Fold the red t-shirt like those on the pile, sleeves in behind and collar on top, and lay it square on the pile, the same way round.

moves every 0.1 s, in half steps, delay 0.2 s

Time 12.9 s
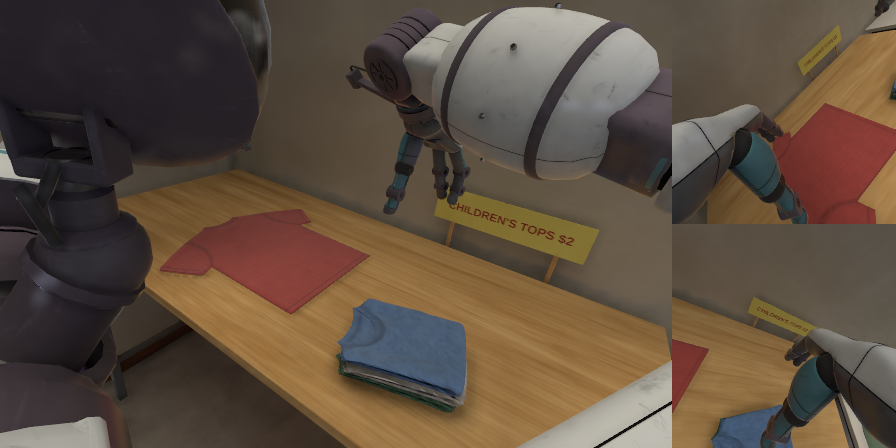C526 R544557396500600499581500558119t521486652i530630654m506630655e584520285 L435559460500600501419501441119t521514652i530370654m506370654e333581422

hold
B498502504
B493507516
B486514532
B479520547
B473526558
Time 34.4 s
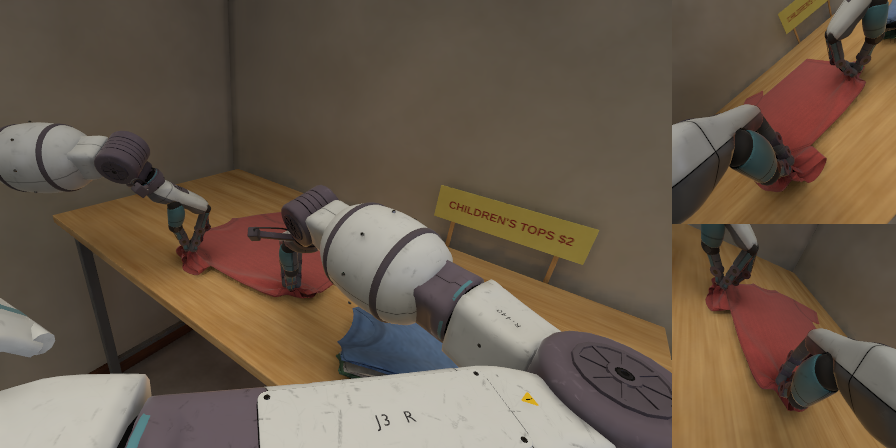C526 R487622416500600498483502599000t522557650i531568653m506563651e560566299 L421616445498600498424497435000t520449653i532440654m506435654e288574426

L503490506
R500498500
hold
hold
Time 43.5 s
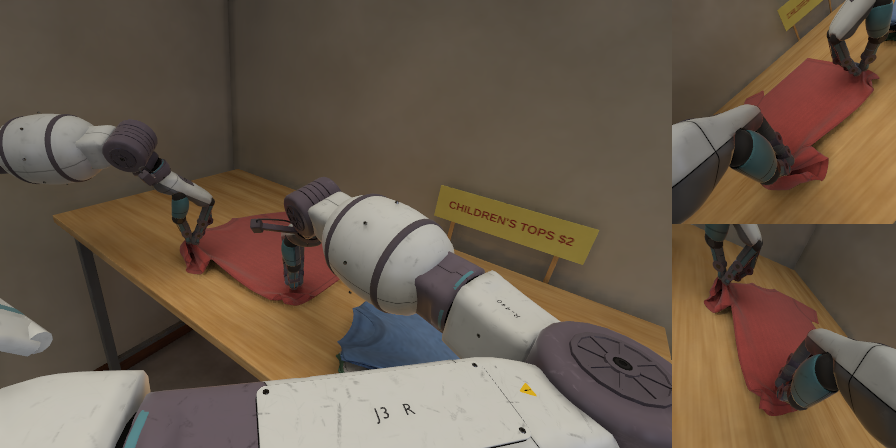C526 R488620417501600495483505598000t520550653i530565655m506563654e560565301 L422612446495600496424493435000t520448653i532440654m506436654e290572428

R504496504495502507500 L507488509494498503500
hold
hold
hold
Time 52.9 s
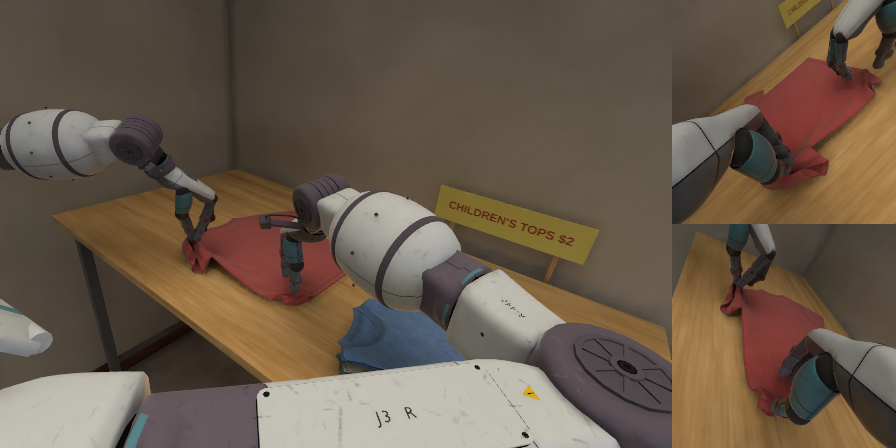C526 R488618416500600494472506596044t521526653i530590655m506591655e560565300 L423610447493599492425489435000t520448652i532440654m506436654e293572429

R494494497504478500500
R494496497504478500500
R496496496504476502500e500498498
R496498496502474502500
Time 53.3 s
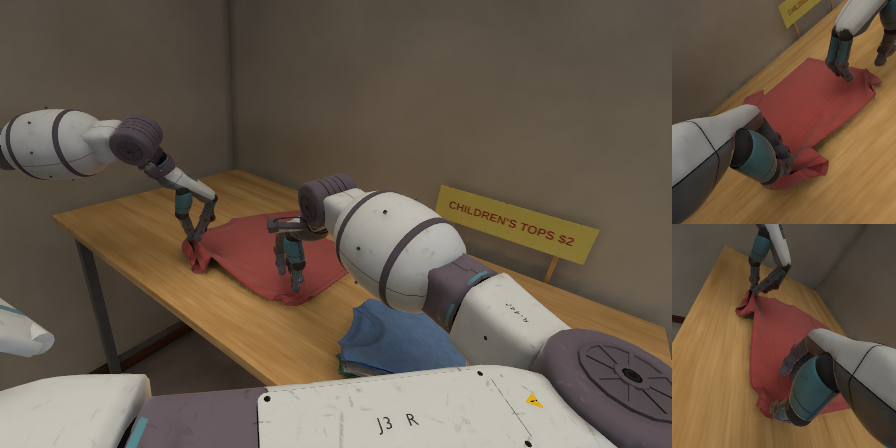C526 R487616416500600497457503590048t521524654i530592655m506592655e561565299 L423610447493599492425489435000t520448652i532440654m506436654e293572429

R496498496502472502500
R494500497502470502500
R494500497502470500500
R493502495500466500500
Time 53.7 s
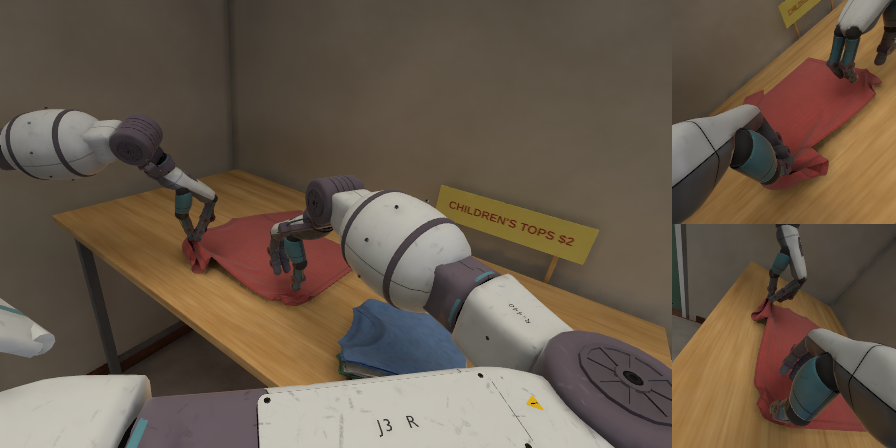C526 R485616415500600500440500580048t521524654i530592655m506592655e561566299 L423610447493599492425489435000t520448652i532440654m506436654e293572429

R491504493500464502500
R491506495500464502500e494506521
R494506497500464500500
R496506496500470500500
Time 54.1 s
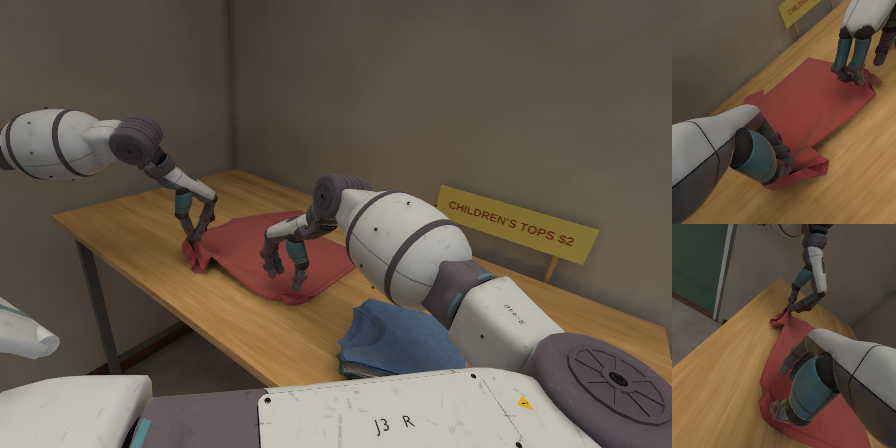C526 R484616414499600501422499562048t521524654i530592655m506592655e560569301 L423610447493599492425489435000t520448652i532440654m506436654e293572429

R494508497498476500500
R496508496498482500500
R498508498498490500500
R500508500500496500500
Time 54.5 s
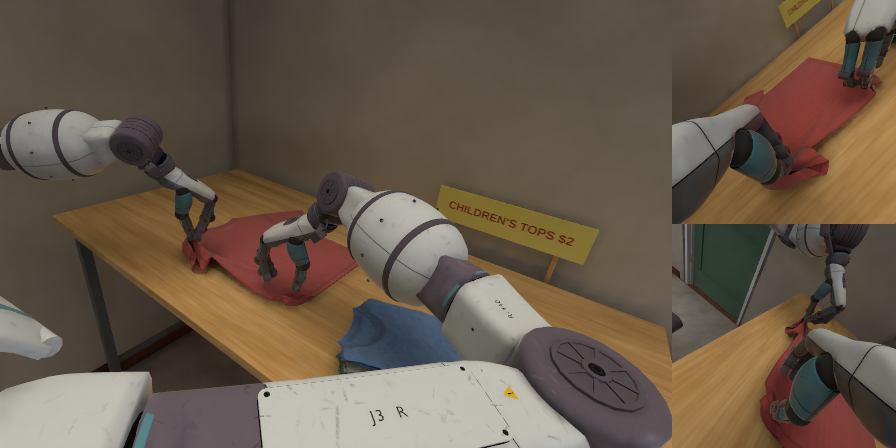C526 R482617413499600501410498543048t521524654i530592655m506592655e559570305 L423610447493599492425489435000t520448652i532440654m506436654e293572429

R500510500500498500500
R500510500500498500500
R500512500
R500512500
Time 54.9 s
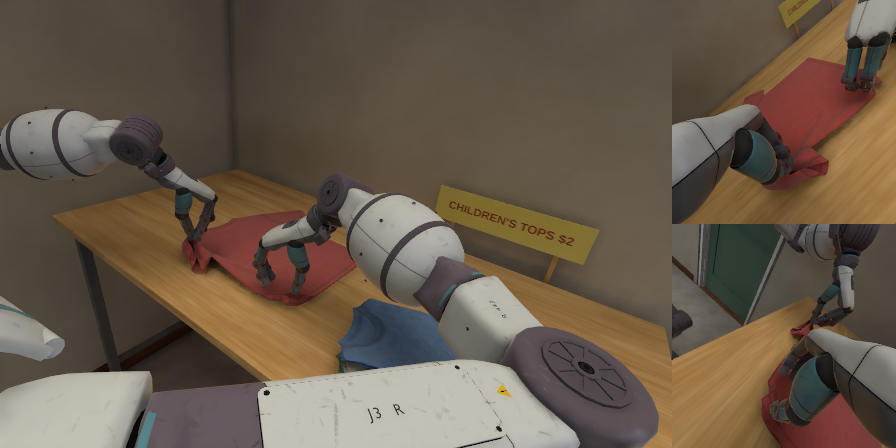C526 R482619413499600501407498538048t521524654i530592655m506592655e558572307 L423610447493599492425489435000t520448652i532440654m506436654e293572429

R500512500
R500510500
R500510500500498500500
R500508500
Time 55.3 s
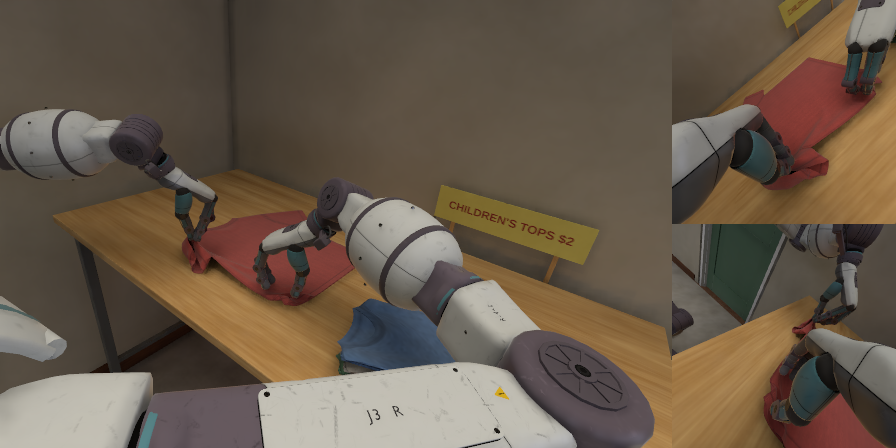C526 R482622413499600501407498537048t521524654i530592655m506592655e558573307 L423610447493599492425489435000t520448652i532440654m506436654e293572429

R500506500
hold
hold
hold
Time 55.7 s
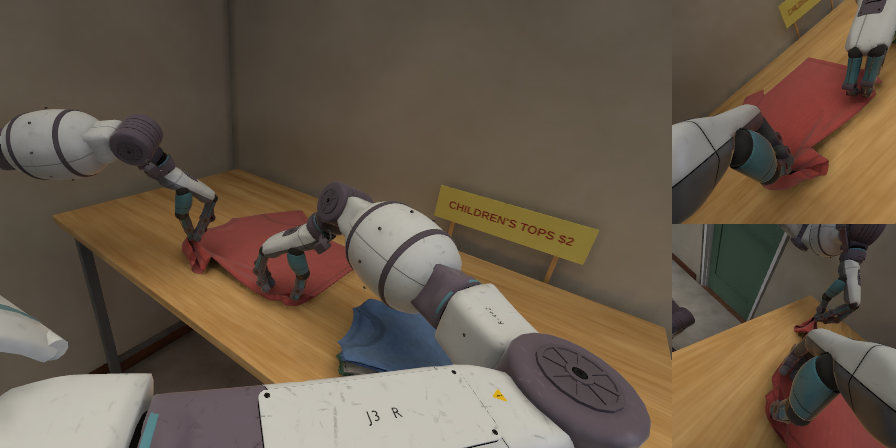C526 R482623413499600501407498536048t521524654i530592655m506592655e558574307 L423610447493599492425489435000t520448652i532440654m506436654e293572429

hold
hold
R498500500
hold
R498500500
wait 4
R500502500
R500506500
R500508500
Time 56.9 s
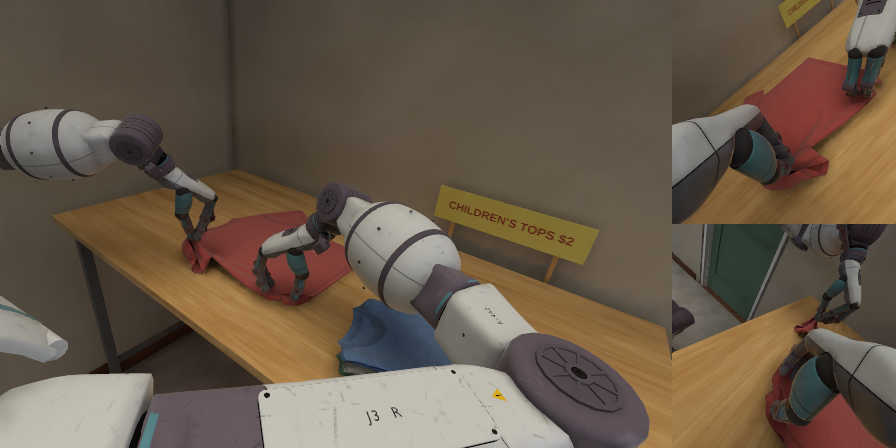C526 R482624413499600501407498536048t521524654i530592655m506592655e558574307 L423610447493599492425489435000t520448652i532440654m506436654e293572429

R500508500
R500508500
R500508500
R500506500
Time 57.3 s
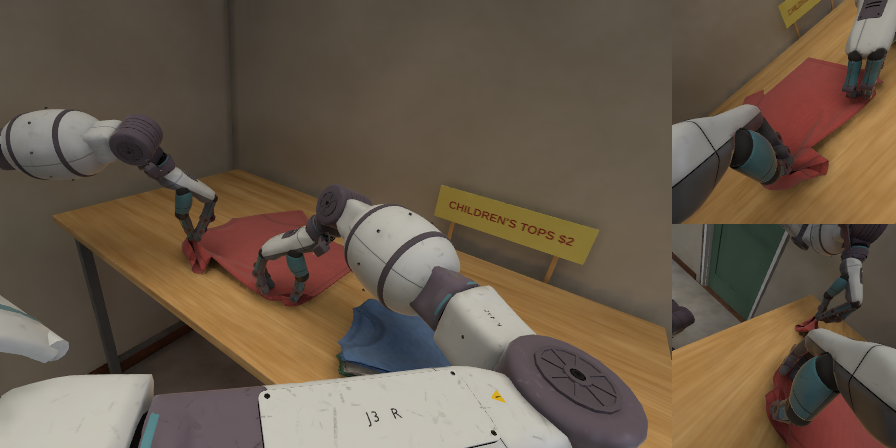C526 R482625413499600501407498536048t521524654i530592655m506592655e558575307 L423610447493599492425489435000t520448652i532440654m506436654e293572429

R500508500
hold
hold
hold
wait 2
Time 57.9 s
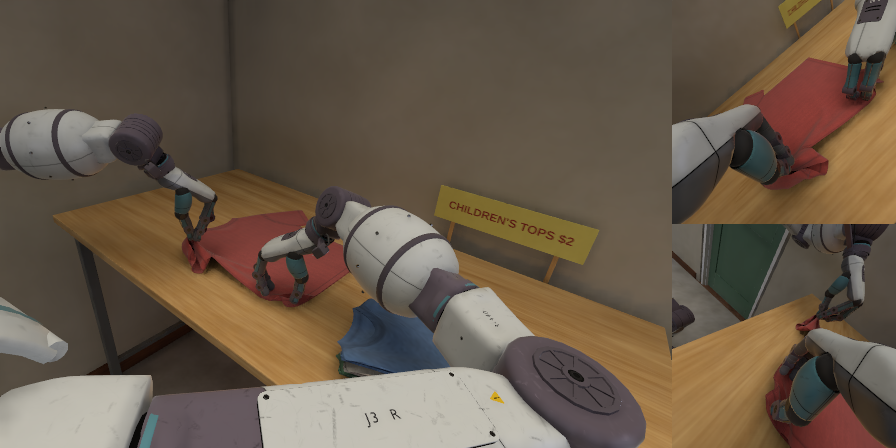C526 R482626413499600501407499537048t521524653i530592655m506592655e558575307 L423610447493599492425489435000t520448652i532440654m506436654e293572429

Rt500499499
hold
hold
R500506500
hold
Rt500500501
hold
hold
hold
Rt501500500
hold
hold
hold
Rt500501501
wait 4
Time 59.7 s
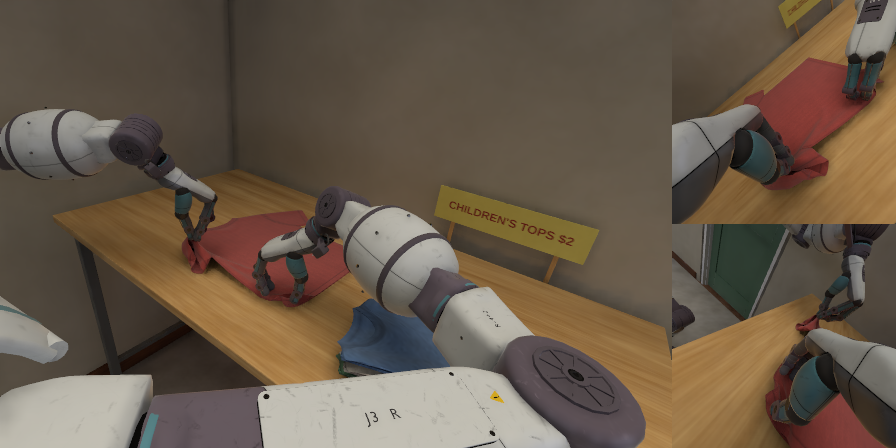C526 R482626413499600501407499536048t521524654i530592655m506592655e558575307 L423610447493599492425489435000t519447652i532440654m506436654e293572429

Rt501500500
Rt501500499
Lt504490497i498506497m500501500
Li498505497
Rm500499500 Lt504489496m500502499
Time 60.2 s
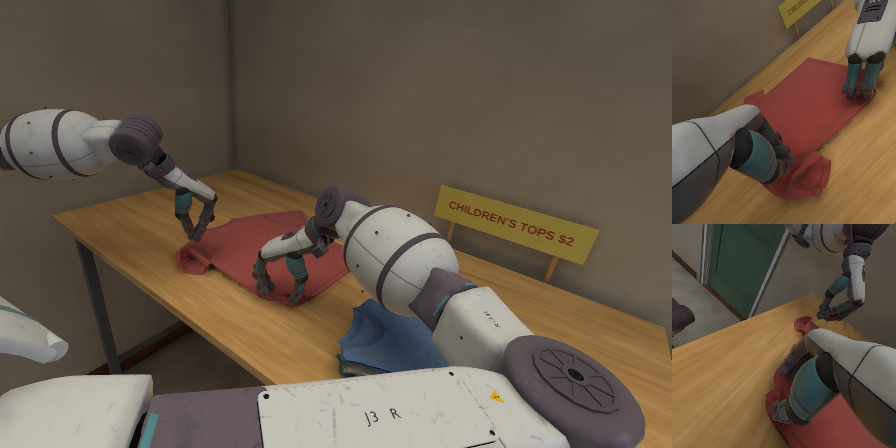C526 R482626413499600501407499536048t521524653i530592655m506592655e558575307 L423610447493599492425489435000t519446652i532440654m506438653e293572429

R498506500t500504500i500496500m500496500
R494508501500500500500i500495500m500495500 Lt503492496i499506497m500502499
R492508503i500495500m500495500 Lt502496498i499504498m500501500
R490508503498500500500t500504500i500495500m500495500 Lt501502500i500499500m499499501
